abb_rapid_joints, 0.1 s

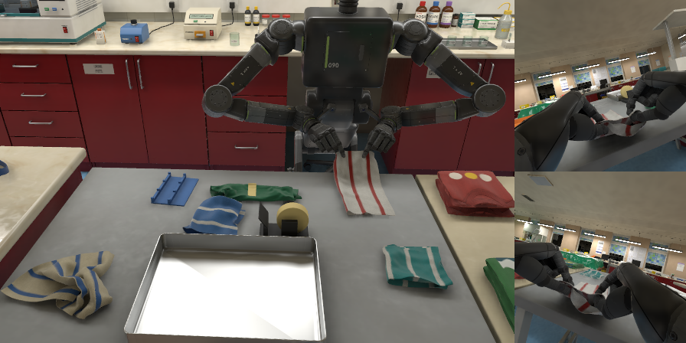R joints 52 43 -110 132 -54 -74 123, 349 -26 865, 57 54 -63, 74 0 67, 0, tips 15 41 122, 17 53 123, 7 45 63, -10 43 56, -22 42 51. L joints 51 48 -110 134 -55 -73 124, 348 48 865, 57 -52 -63, -74 0 -67, 0, tips 15 -38 126, 16 -53 126, 6 -45 63, -10 -43 56, -22 -41 51. Torso joints 276. Base. Camera 1577 -237 1520, -86 -4 -51, -4 100 0
T_ROB_R: MoveAbsJ [51.7,43.4,-110.3,132.0,-53.6,-73.9,123.2], vmax, fine, tool0;
T_ROB_R: g_MoveTo 0.0;
T_ROB_R: Set_thumb [15.4,40.7,121.9];
T_ROB_R: Set_index [16.7,52.8,123.4];
T_ROB_R: Set_middle [6.7,45.1,62.6];
T_ROB_R: Set_ring [-9.8,42.8,55.8];
T_ROB_R: Set_little [-21.8,41.6,51.0];
T_ROB_L: MoveAbsJ [50.9,47.7,-110.0,133.5,-55.2,-72.5,124.0], vmax, fine, tool0;
T_ROB_L: g_MoveTo 0.0;
T_ROB_L: Set_thumb [14.6,-38.4,126.3];
T_ROB_L: Set_index [16.4,-52.7,125.9];
T_ROB_L: Set_middle [6.2,-44.9,62.6];
T_ROB_L: Set_ring [-10.0,-42.9,56.0];
T_ROB_L: Set_little [-21.7,-41.4,50.9];
Set_torso [276.3];
Set_base [0.0,0.0,0.0];

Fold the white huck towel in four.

T_ROB_R: MoveAbsJ [57.0,43.9,-107.9,135.4,-39.8,-72.4,121.5], vmax, fine, tool0;
T_ROB_R: Set_thumb [16.3,47.2,119.7];
T_ROB_R: Set_index [17.6,45.8,120.4];
T_ROB_R: Set_middle [6.6,44.8,63.1];
T_ROB_R: Set_ring [-10.0,42.4,56.1];
T_ROB_R: Set_little [-21.1,40.8,51.8];
T_ROB_L: MoveAbsJ [55.8,49.3,-107.1,137.0,-41.5,-69.8,122.3], vmax, fine, tool0;
T_ROB_L: Set_thumb [16.8,-59.8,119.2];
T_ROB_L: Set_index [20.2,-32.9,118.3];
T_ROB_L: Set_middle [6.2,-44.6,63.2];
T_ROB_L: Set_ring [-10.0,-42.5,56.0];
T_ROB_L: Set_little [-21.0,-40.5,51.6];
Set_base [0.0,-0.2,0.0];
